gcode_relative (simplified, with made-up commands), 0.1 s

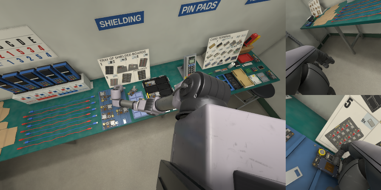R 504 -413 9, 0 0 -100, 41 -91 0, 30, tips 16 16 108, 24 78 110, 5 43 74, -11 40 66, -27 38 59. L 299 359 194, 0 0 -100, -100 0 0, 96, tips 15 12 123, 26 -105 124, 5 -106 125, -16 -106 122, -40 -102 103. Base. Head -76 66. Camera 174 -58 900, 10 -40 -91, -97 -24 0

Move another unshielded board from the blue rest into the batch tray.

T1 G91 G1 X0.5 Y0.3 Z3.9 A0.0 B0.0 C0.0 S29.6
